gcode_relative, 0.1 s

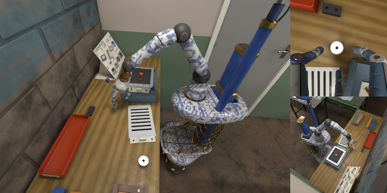R 619 45 943, 35 2 -94, -42 -89 -17, 86, tips 0 -51 147, 44 25 147, -44 25 146. Base. Camera 499 760 1612, -7 -73 -68, -100 6 3

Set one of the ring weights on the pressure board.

G91 G1 X3.4 Y1.5 Z-8.3 A0.0 B1.2 C0.6 S86.4
